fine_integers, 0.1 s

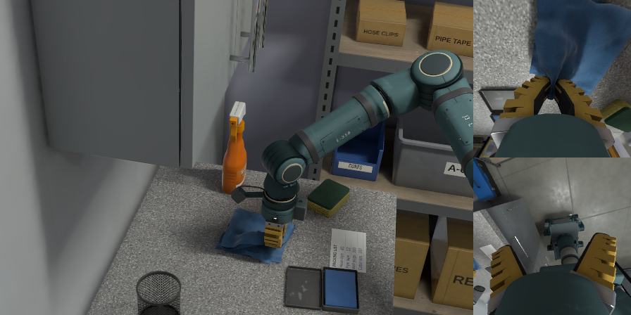R 459 75 248, 0 0 -100, 0 -100 0, 87. L 203 604 48, 2 0 -100, 100 6 2, 5. Camera -905 384 1058, 78 22 -59, 31 -95 5
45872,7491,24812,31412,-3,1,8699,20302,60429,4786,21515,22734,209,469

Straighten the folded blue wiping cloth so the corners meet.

45870,7489,24829,31415,-3,5,8699,20283,60458,4792,21505,22728,220,4034
